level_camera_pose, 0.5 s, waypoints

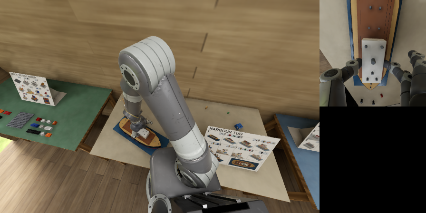R -141 796 337, 2 100 3, 53 -3 85, 47, tips 0 -36 175, 30 96 176, 0 34 178, -30 95 176. Base. Camera 927, 0 82 57, 100 0 0
R465699334502600503553497585047t500500500i500500500m500500500r500500500 B500500500

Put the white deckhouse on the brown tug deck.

R465701334502600503554496584032t500519495m500472491
